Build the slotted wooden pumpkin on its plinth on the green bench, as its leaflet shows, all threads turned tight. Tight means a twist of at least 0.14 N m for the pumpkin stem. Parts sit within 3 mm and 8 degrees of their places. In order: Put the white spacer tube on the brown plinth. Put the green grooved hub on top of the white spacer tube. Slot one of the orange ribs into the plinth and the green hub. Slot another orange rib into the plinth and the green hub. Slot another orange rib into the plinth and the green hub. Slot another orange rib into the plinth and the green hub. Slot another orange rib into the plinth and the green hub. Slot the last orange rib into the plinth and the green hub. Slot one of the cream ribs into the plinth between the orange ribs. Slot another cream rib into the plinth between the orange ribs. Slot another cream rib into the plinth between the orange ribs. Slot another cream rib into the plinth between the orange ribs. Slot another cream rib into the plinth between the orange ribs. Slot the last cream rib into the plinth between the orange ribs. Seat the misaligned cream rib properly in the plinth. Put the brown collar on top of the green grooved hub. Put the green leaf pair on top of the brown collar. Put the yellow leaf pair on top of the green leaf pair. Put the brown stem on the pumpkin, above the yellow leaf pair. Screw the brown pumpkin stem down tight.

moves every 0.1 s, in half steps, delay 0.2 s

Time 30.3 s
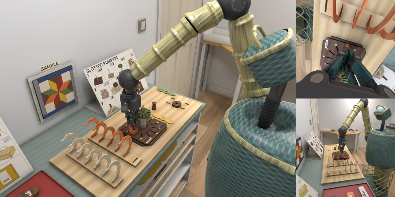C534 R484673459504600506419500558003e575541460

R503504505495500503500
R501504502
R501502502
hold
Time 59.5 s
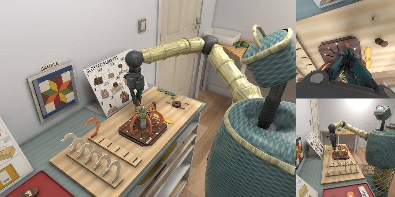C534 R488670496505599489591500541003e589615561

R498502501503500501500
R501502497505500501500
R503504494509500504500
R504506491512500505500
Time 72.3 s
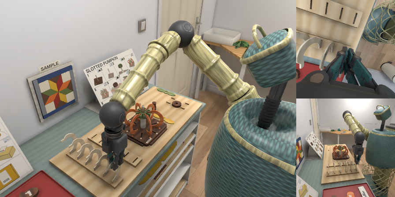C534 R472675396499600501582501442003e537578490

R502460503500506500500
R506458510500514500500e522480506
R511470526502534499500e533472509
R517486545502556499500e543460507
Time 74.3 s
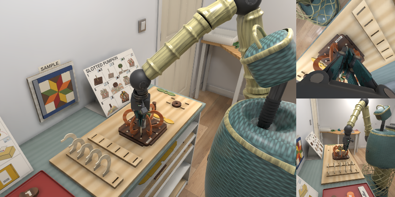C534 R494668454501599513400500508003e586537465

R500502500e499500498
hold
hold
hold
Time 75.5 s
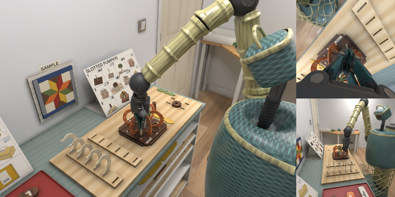C534 R494672454502599512400500509003e584538464

R503508512487500501500
R501508513487500501500
R499508510489500502500
R501506506494500501500
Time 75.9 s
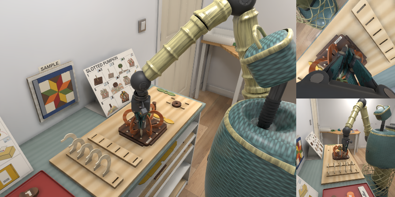C534 R495674456501600505400500509003e584539471

R501504502497500499500
hold
hold
R500492500
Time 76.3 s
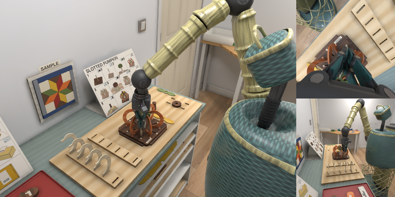C534 R495674457500600500400500509003e585541478

R500482500
R500476496507500500500
R498480489513500499500e504486456
R498488485517500497500
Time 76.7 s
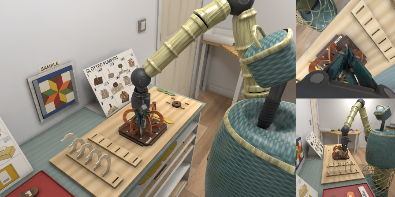C534 R494672457500600500400500509003e586540478

R499496487515500498500
R500500493509500499500
R501500497504500500500
hold
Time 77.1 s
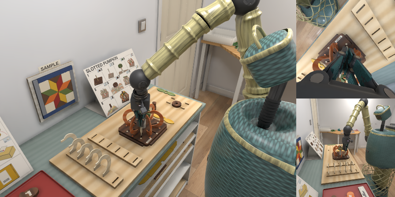C534 R494670454501599511400500509003e586538467

hold
R500504500
R500508500
R499512498
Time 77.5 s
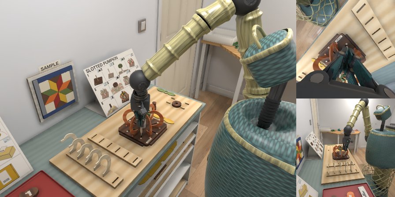C534 R494670454502599512400500509003e585537465

R499512498
R501508497498500501500
R501502497
R501502502494500501500
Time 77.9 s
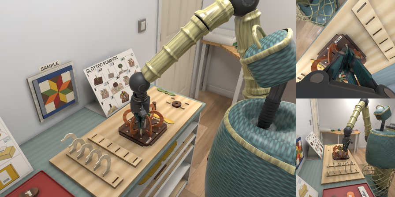C534 R494672454502599512400501509003e584538464

R500504507491500501500
R500508512487500501500
R501508513487500501500
R502508511489500502500
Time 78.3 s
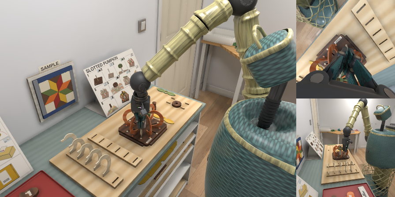C534 R494673455501600507400500509003e584539468

R500504504494500501500
R501502502
hold
hold
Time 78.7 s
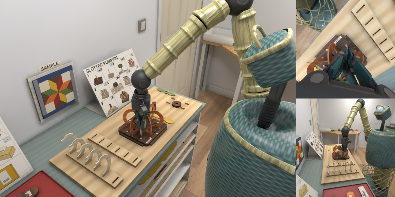C534 R494674457500600500400500509003e585540477

R500502500500500500510
R500502500500500500508
hold
hold
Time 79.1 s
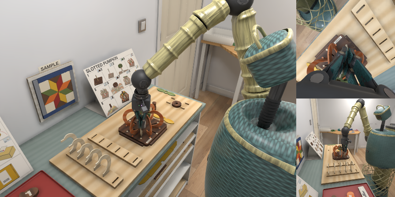C534 R495674457500600500400500509011e585540478

hold
hold
R500474500
R499444498500498500508e531490510
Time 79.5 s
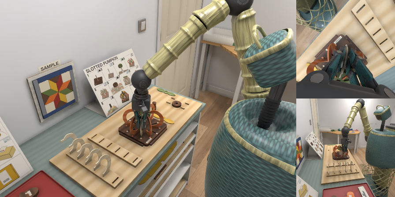C534 R495674457500600500400500509014e585540478

R497420495500494500500e541490515
R493414488500484500514e539492515
R481440472500460500500e509506523
R471474454500436500500e472520535
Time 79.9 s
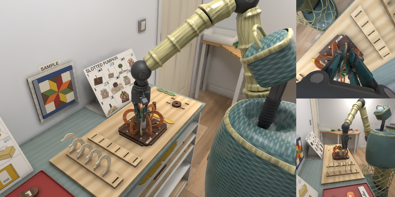C534 R494661457500600500400500506014e591539479

R460498440499416498500e445534544
R454506429499400498500e426544548
R452508422500394500500e418552546
R452508422498392501500e414556539
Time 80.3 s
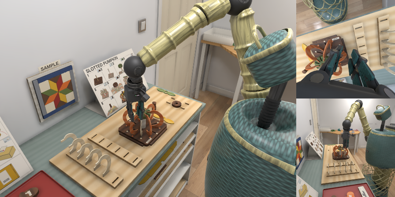C534 R487656446500600500411500454028e587542486

R452510422498390501500e413560530
R453510423498392501500e411562522
R452508422498392501500e411566515
R452508422498392501500e411568506
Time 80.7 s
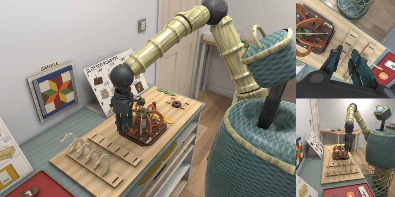C534 R476657428500600501475501403028e569554494

R454510425498394501500e415568497
R457508430499400503500e422562490
R466508441499420503500e437552488
R476508459498442501500e456540489
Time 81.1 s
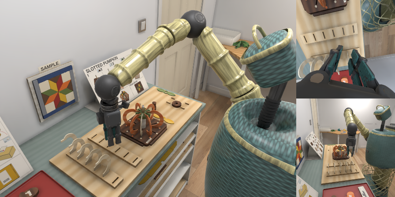C534 R466659412501600500553500415028e549569495

R487522478500466500500e471530494
R494540490501486502495
R500556496
R500558500498500501493
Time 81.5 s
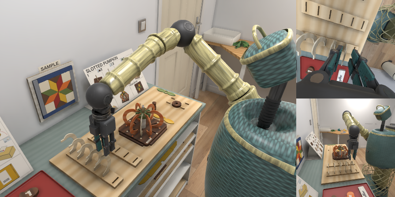C534 R461663404500600501581500441028e538578493

R501544502e487518505
R501528502500500500482e491514505
hold
R501502497
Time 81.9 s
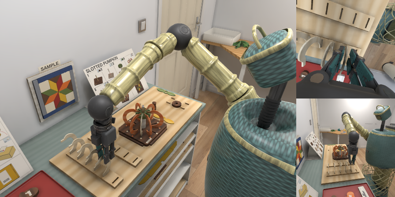C534 R461674404500600500582500442015e535582493

hold
hold
R500500500
hold
